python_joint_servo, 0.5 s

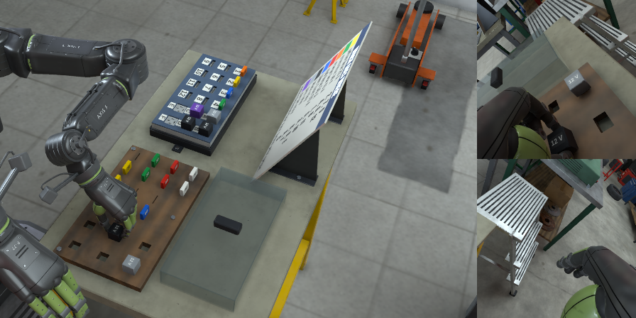R joints 114 36 -72 63 -104 94 -156, 597 -274 282, 0 0 -100, 100 0 0, 96, tips 15 -12 123, 21 106 124, 4 106 125, -13 107 122, -28 104 102. L joints 95 22 -90 106 58 -90 88, 497 23 22, 0 0 -100, -100 -8 0, 13, tips 15 -26 124, 16 -64 125, 6 -43 73, -10 -40 65, -21 -39 59. Torso joints 244. Camera 1019 -614 1138, -26 63 -73, 89 45 7
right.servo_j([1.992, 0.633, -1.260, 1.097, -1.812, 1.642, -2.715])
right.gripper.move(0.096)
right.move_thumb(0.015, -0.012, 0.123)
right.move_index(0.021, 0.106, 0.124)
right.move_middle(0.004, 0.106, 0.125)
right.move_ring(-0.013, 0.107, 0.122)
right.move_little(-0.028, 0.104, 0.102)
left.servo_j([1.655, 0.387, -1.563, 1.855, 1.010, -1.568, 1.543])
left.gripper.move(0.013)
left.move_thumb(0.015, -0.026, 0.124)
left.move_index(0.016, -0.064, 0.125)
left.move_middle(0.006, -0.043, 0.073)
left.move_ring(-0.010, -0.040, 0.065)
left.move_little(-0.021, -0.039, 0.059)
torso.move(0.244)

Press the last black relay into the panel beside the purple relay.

right.servo_j([1.992, 0.633, -1.260, 1.098, -1.813, 1.643, -2.714])
left.servo_j([1.729, 0.409, -1.485, 1.851, 1.105, -1.630, 1.483])
left.gripper.move(0.000)
left.move_thumb(0.017, -0.047, 0.118)
left.move_index(0.019, -0.042, 0.117)
left.move_middle(0.006, -0.044, 0.067)
left.move_ring(-0.010, -0.040, 0.059)
left.move_little(-0.020, -0.040, 0.054)
